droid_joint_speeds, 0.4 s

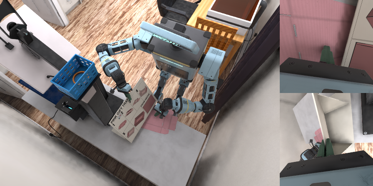R joints 96 56 -67 119 -89 72 66, 468 -166 1043, 22 47 -85, -3 -87 -49, 3. L joints 45 22 -57 112 -152 81 62, 397 20 777, 27 -33 -91, -7 -94 32, 0. Torso joints 455. Base. Camera 882 226 2178, -38 -27 -88, -49 87 -6

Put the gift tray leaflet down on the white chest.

[0.10, -0.23, -0.11, -0.14, -0.27, -0.01, 0.44, 1.00, -0.07, 0.31, 0.24, 0.45, 0.22, 0.26, 0.15, 1.00, -0.002, 0.000, 0.000, 0.000]
